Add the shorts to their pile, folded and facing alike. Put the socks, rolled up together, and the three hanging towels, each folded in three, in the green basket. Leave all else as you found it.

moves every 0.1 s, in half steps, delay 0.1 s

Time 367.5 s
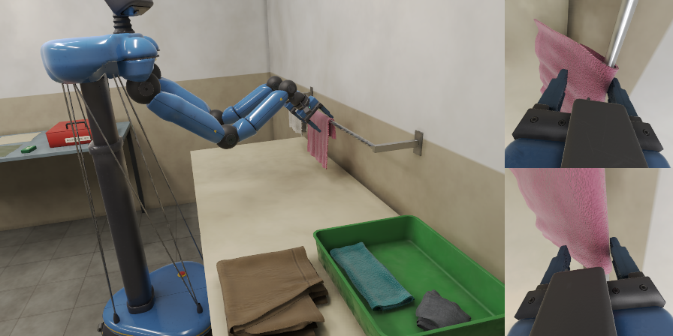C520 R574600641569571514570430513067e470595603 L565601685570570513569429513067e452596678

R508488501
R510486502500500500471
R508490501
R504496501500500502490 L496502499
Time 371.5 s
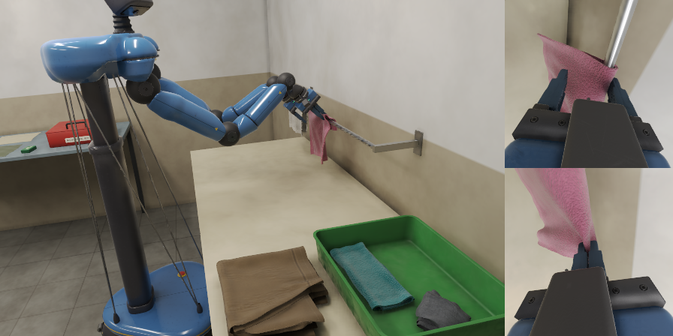C520 R573593641569571514570429513007e471593604 L564600685570570513569429513067e452596678

L508494501500500500469
L514490502
L516488503500500502461
L514488502
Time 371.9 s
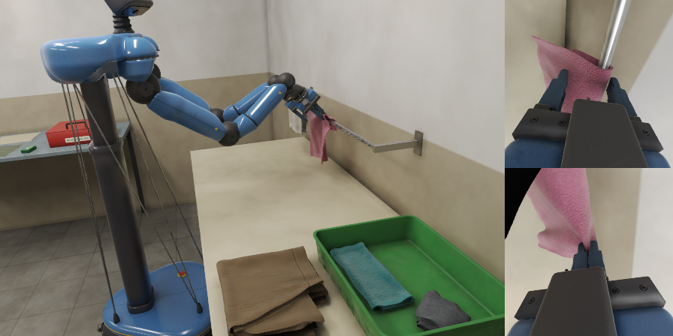C520 R573593641569571514570429513007e471593604 L567599686570570513569429513051e454593678

L511490504
R498498500
L500500500
R500500500 L500500500500500500490
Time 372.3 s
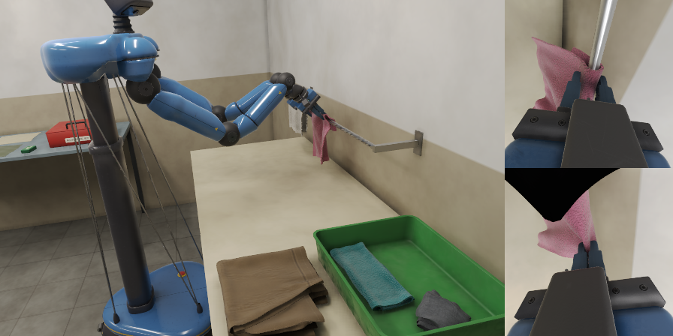C520 R573592641569571514570429513007e471593604 L569597686570570513569429513028e456591678

L500500500500500500490
L498502500500500500490
L498502500500500500490
L498502500500500500490
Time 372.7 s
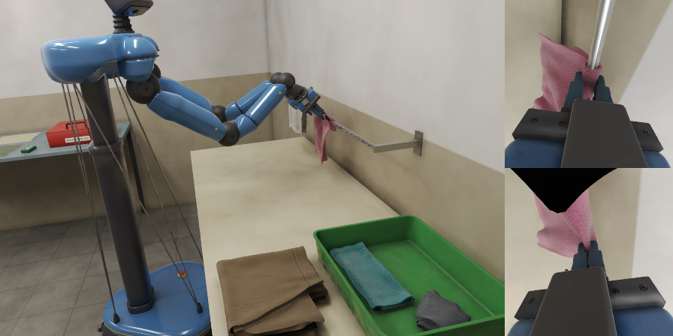C520 R573593641569571514570429513007e471593604 L569597686570570513569429513021e456591678

hold
hold
hold
hold
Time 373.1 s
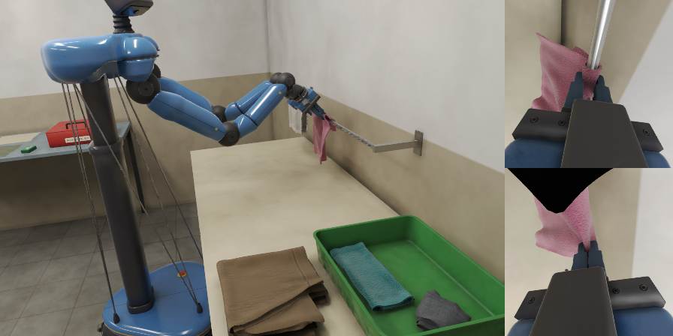C520 R573593641569571514570429513007e471593604 L569597686570570513569428513020e456591678

hold
hold
hold
hold
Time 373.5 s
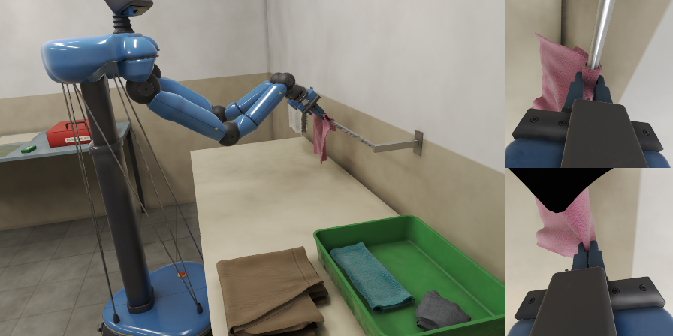C520 R573593641569571514570429513007e471593604 L569597686570570513569428513020e456591678

hold
L496500499
L494498499
L492496499
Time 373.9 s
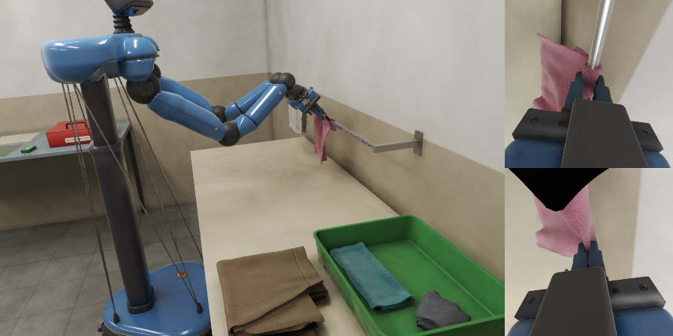C520 R573593641569571514570430513007e471593604 L569597686570570513569429513020e456591678

L490492498
L486490498
L484488497
L483484495
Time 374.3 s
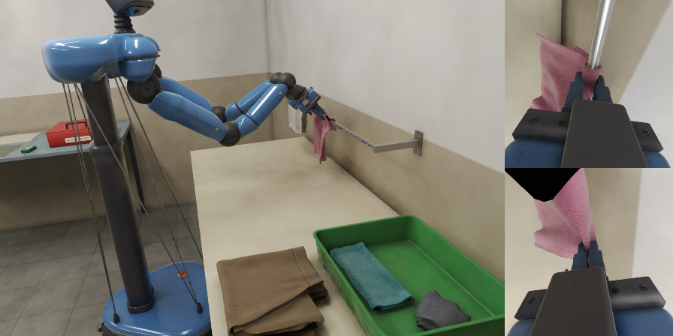C520 R574593641569571514570430513007e471593604 L569597686570570513569428513020e455592678

L481484495
L481482495
L483484495
L486488498500500502491
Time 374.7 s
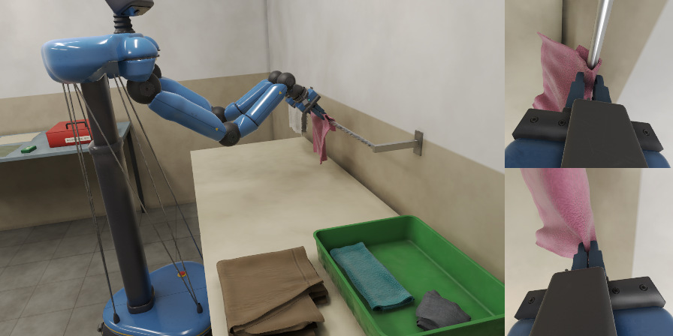C520 R573592641569571515570429513007e471593604 L565594686570570513569428513012e455592678

L496498499500500502494
L500498500500500500494
L500498500500500500494
L498496500500500500495
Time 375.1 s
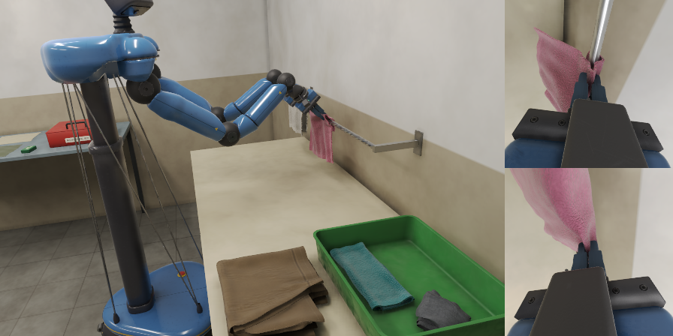C520 R573593641569571514570430513007e471593604 L565593685570571513569429513006e455592678

hold
hold
hold
hold
